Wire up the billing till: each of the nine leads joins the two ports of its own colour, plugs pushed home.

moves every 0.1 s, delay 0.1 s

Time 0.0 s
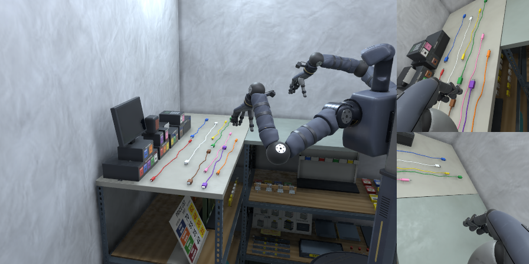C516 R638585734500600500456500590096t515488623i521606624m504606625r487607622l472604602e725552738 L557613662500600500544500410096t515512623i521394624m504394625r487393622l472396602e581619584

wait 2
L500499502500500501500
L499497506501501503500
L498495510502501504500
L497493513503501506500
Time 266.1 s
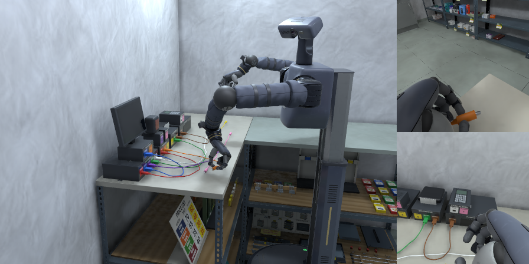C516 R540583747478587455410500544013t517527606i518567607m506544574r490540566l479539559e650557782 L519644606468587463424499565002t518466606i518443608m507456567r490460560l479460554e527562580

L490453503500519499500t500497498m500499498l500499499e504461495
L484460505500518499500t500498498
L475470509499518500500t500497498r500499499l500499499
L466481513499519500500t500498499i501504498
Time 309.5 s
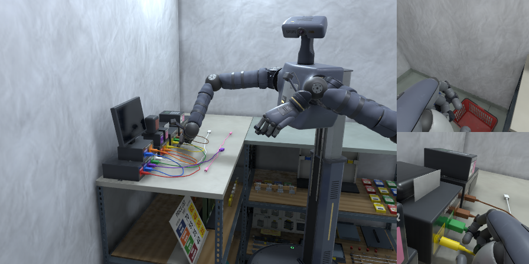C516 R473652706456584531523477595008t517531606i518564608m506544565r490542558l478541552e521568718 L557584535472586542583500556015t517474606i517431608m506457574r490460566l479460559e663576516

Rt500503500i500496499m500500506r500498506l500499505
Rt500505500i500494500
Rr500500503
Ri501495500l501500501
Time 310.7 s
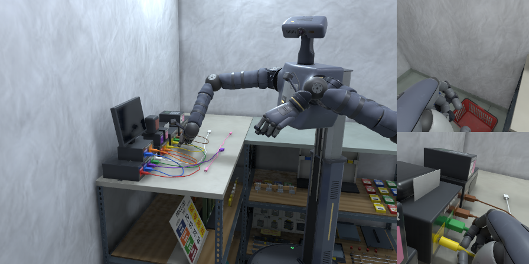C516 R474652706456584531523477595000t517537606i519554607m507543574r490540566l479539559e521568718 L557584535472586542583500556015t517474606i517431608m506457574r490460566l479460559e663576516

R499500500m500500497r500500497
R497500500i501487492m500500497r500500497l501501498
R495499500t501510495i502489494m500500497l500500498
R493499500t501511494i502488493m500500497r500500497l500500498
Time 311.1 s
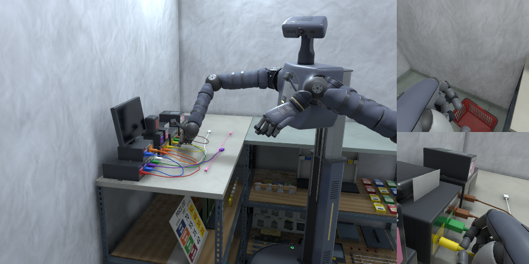C516 R474652706456584531523477595000t518538605i519553607m507543570r490540562l479539556e521568718 L557584535472586542583500556015t517474606i517431608m506457574r490460566l479460559e663576516

R491499500t502512494m500500497r500500497l500500498
R490500501i502487492m500500497l500501498
R490500501m500500497r500501497l500501498
R488500501
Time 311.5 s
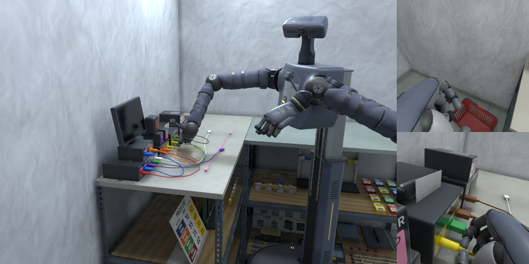C516 R473651707456584531523477595000t517538605i520553608m507543566r490540559l479540553e521568717 L557584535472586542583500556015t517474606i517431608m506457574r490460566l479460559e663576516

R487500501
R486500501m500501499r499501499l500501499
R487500501
R489500500
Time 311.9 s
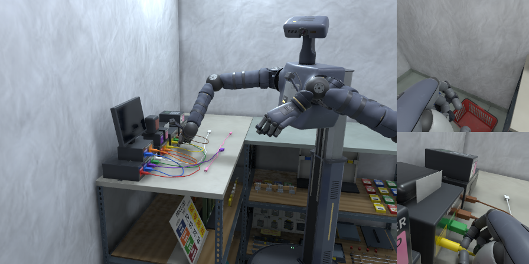C516 R472651707457584531523477595000t516538605i519553608m507544563r490541557l478541552e521568717 L558583535471586542583500556015t517474606i517431608m506457574r490460566l479460559e663576516

R492500500m500501499r500502499
R495500499
R497500498
hold
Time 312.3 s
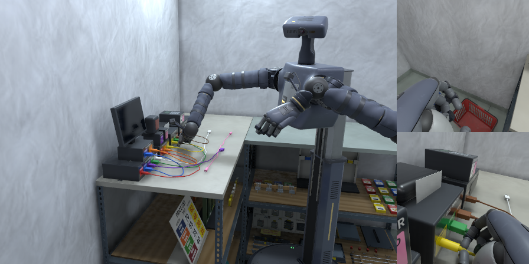C516 R472651707456584531523477595000t516538605i519553608m507545563r490543556l478541551e521568718 L557584535472586542583500556015t517474606i517431608m506457574r490460566l479460559e663576516

hold
R497500498
R499500498t502507496i502492494m500500502r500499502l500500501
R502498497t501498500i500503498m500499504r500496504l501497503
R505494497t500490502i498512499m500499507r500498508l501497506
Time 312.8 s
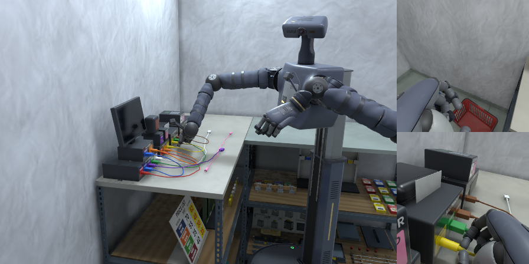C516 R473651706456584531523477595000t517538605i520554608m507545563r490542557l478541552e521568718 L557584535472586542583500556015t517474606i517431608m506457574r490460566l479460559e663576516

R511486496t499488503i497513500m500500506r500499505l501498507
R519480495t500489503i498511501m500500506r500500503
R529478493t500496500i499504501m499500505r500500502
R535476492i500501500r500500502
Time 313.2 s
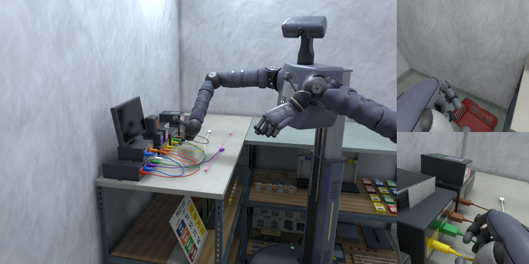C516 R479644704456584531523478595015t517526608i517567608m507544571r490540563l479539559e521563722 L557584535472586542583500556015t517474606i517431608m506457574r490460566l479460559e664576516

R526466494r500500502
R513456497m500500501r500500502
R505451499e505466508
R501453500e505461502
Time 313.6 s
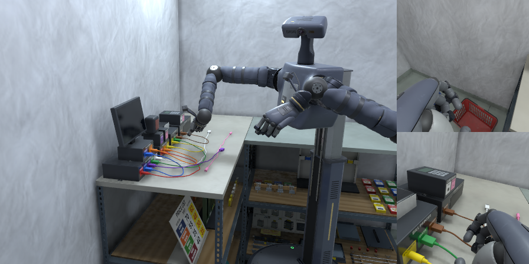C516 R489631702456584530523478595014t517526607i517567608m506544574r490540565l479539559e523556726 L557584535472586542583500556015t517474606i517431608m506457574r490460566l479460559e663576516

R500471500e504476502
R500491500
hold
hold
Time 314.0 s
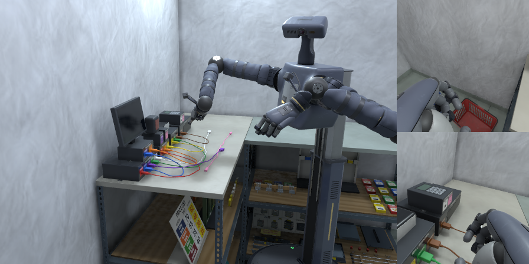C516 R489617702456584531523478595014t517526607i517568608m506544574r490540566l479539559e524545727 L557584535472586542583500556015t517474606i517431608m506457574r490460566l479460559e663576516

hold
B500500499
B500500491
B500500475
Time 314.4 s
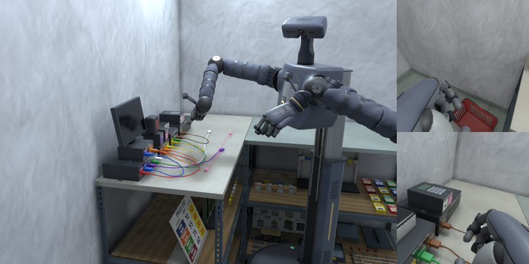C516 R489618702456584531523477595014t517526607i517568608m506544574r490540566l479539559e524545727 L557584535472586542583500556015t517474606i517431608m506457574r490460566l479460559e663576516

L499500501 B500500458
R500501503 L498499503 B500500445
B500500437
B500500435
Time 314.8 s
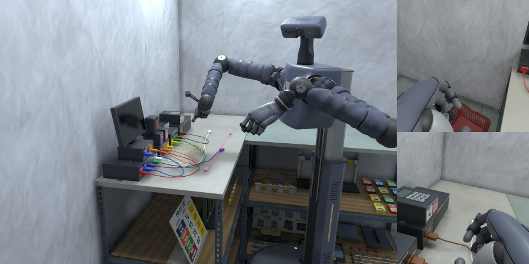C516 R498618722461584537536477590014t517526607i517568608m506544574r490540566l479539559e539546744 L541584547478586545590500544015t517474606i517431608m506457574r490460566l479460559e641576512

B500500439
B500500447
B500500459
B500500475
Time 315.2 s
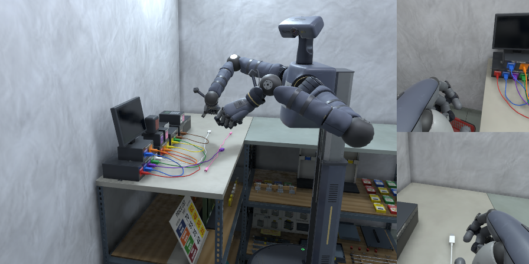C516 R512618743467584543550477583014t517526607i517568608m506544574r490540566l479539559e553545756 L526584563486586548596500529015t517474606i517431608m506457574r490460566l479460559e622576512

R499499499
R499499498 L501501498
hold
hold
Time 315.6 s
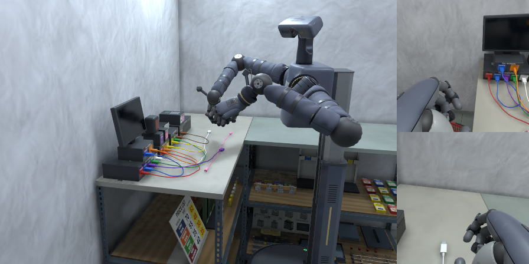C516 R516618748469584544554478581014t517526607i517568608m506544574r490540566l479539559e558545759 L523584568488587549597500524015t517474606i517431608m506457574r490460566l479460559e616576513

hold
L500499501
hold
hold
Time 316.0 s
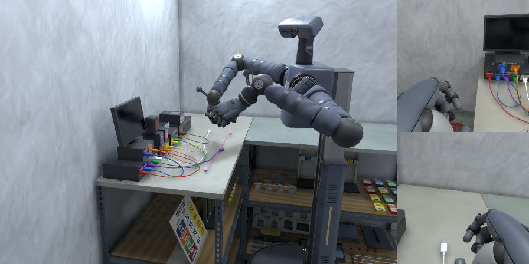C516 R516618747469584544554477581014t517526607i517568608m506544574r490540566l479539559e558545759 L523584568488586549597500525015t517474606i517431608m506457574r490460566l479460559e617576513

hold
Rt500499502i499502504
Rt501492510i498511512
Rt502477517i498525517
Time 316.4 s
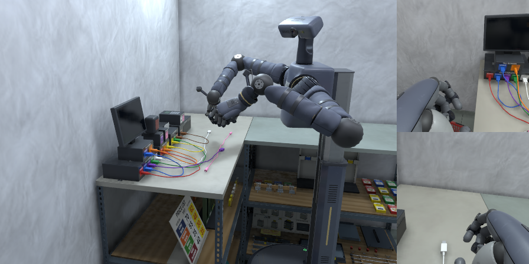C516 R516618747469584544554477581015t517526607i517568609m506544574r490540566l479539559e558545759 L523584567488586549597500525015t517474606i517431608m506457574r490460566l479460559e617576513

Rt501467514i499533511
Rt498470506i500522504
Rt496482500i500513499
hold
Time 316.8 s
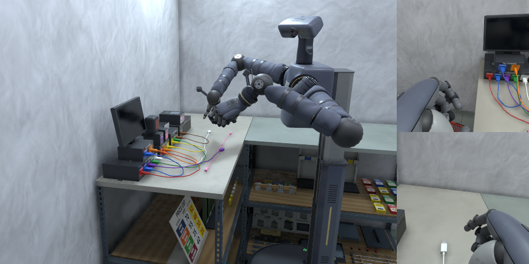C516 R516618747469584544554477581063t518495624i515601625m506544574r490540566l479539559e558545759 L523584567488586549597500525015t517474606i517431608m506457574r490460566l479460559e617576513

hold
R500506505498508501500t499502501i500498501
R500511509497515502500t500510501i500491501
R500513511497518502500t500511501i500488501
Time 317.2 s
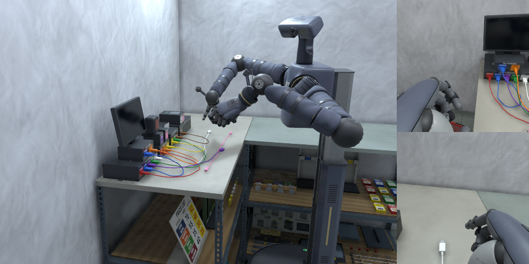C516 R516620749473585545563480575068t515490624i515601625m506544574r490540566l479539559e558548759 L523584567488586549597500525015t517474606i517431608m506457574r490460566l479460559e617576513

R500513511497518503500t500513501i500487501
R500513510497518503500i500489500
R501513510497518503500i500489500
R501513511498518504500t500503498i500490500
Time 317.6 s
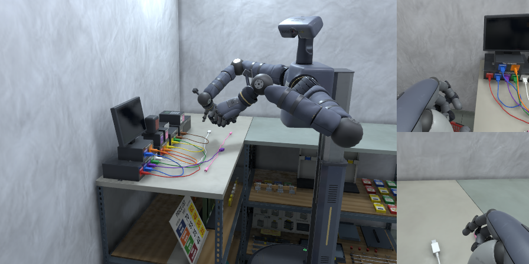C516 R517626754483586548583486555046t515504625i515585626m506544574r490540566l479539559e557553759 L523584567488586549597500525015t517474606i517431608m506457574r490460566l479460559e617576513

R500513511498518504500t500507499i500489500
R500513511498517504500t500510500i500488500
R500513511498517504500t500511500i500495500
R500513511499518504500t500511500i500495500
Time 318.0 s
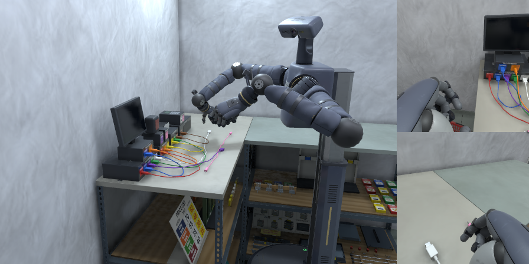C516 R517632759491587549595493530031t515513625i515573626m506544574r490540566l479539559e557558760 L523584567488586549597500525015t517474606i517431608m506457574r490460566l479460559e617576513

R501513510499518504500t500510500
R501513510499517504500t500500499i500494499
R500512510500516504500t501507498i501488497m500500498r500500498l500501499
R500507506500510503500t500501500i500498500m500500501r499500500l500500501
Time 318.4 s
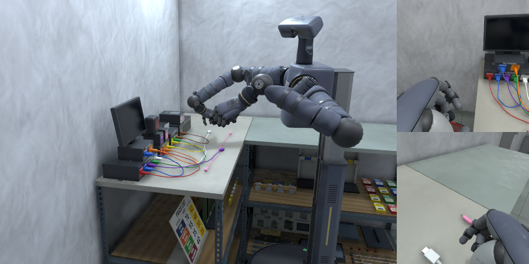C516 R518638764499587550600499504021t515520624i515567625m506544574r490540566l479539559e557563759 L523584567488586549597500525015t517474606i517431608m506457574r490460566l479460559e617576513

R500502502500503501500t501511499i501493499m500500499r500500499l500500499
Rt499500501i499507501m500500501r500500501l500500501
hold
R500501502500500500500i499506501m500500501
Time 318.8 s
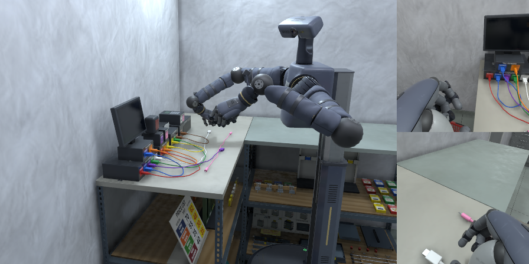C516 R518638764500587550600500501014t515526624i516566625m506544573r490540565l479539559e557563759 L523584567488586549597500525015t517474606i517431608m506457574r490460566l479460559e617576513

R499510512500502500500t500499500
R499520522500504500500
R499524523500504500500
R499523520500503500500
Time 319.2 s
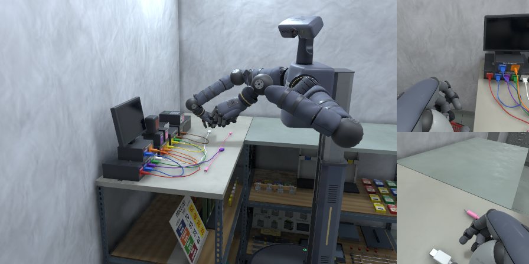C516 R517644770502587550600500497018t515524624i515570626m506544574r490540566l478539560e557566759 L523584567488586549597500525015t517474606i517431608m506457574r490460566l479460559e617576513

R500519512
R500515505
R500508501
R500502500
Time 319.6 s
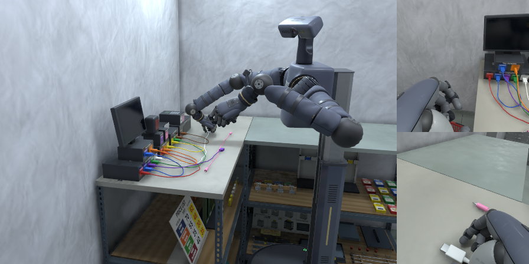C516 R517652775503587550600499495018t515524624i515570626m506544574r490540566l478539560e556572757 L523584567488586549597500525015t517474606i517431608m506457574r490460566l479460559e617576513

hold
hold
R500501500
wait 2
Rt500504501i500494500
R500501500
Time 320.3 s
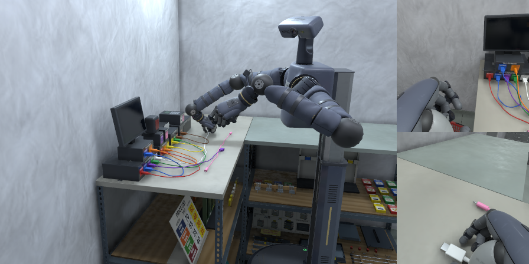C516 R517652775503587550600500495018t515524624i515570626m506544574r490540566l478539560e556573757 L523584567488586549597500525015t517474606i517431608m506457574r490460566l479460559e617576513

Rt499505500i500494500
Rt499507500i500494500
Rt499507499i501494500
Ri501494500
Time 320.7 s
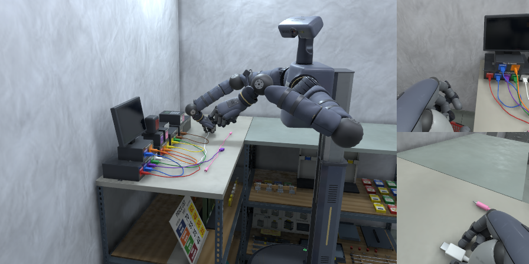C516 R517652775503587550600500495010t516528625i515562626m506544574r490540566l478539560e556573756 L523584567488586549597500525015t517474606i517431608m506457574r490460566l479460559e617576513

Rt498502499i500497499
Rt499507498i500493498m500500499r500500499l500500499
Rt500513497i502488496m500500497r500500497l501500497
Rt501517495i503485495
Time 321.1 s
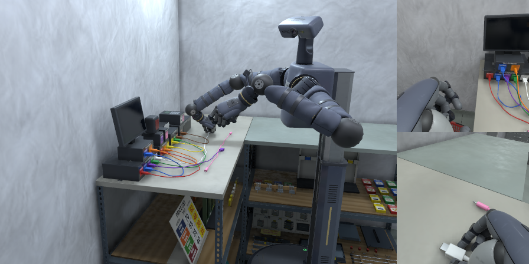C516 R517652775503587550600500495007t516529625i516560626m506544574r490540565l478539559e556573756 L523584567488586549597500525015t517474606i517431608m506457574r490460566l479460559e617576513

R501498500i502486495m500500497r500500497
R501492500500499500500i502485495m500500497r500500497l501500497
R499484498500495500500t501514496i502487495m500500497
R497479494500488500500t500509498i501492498m500500497r500500497
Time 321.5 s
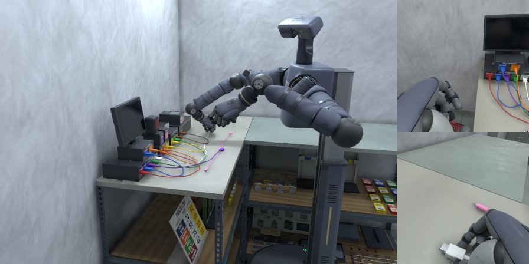C516 R517649774501587550600500498006t516531624i516560626m506544569r490540561l479539555e557570758 L523584568488586549597500525015t517474606i517431608m506457574r490460566l479460559e617576513

R496478492500483500500t500507499i501493498m500500497r500500497l500500498
R496479491500481499500t500508498m500500497r500501498l500501498
R495481490500481499500t501508498m500500497e503481505
R494483489500482499500e502482503
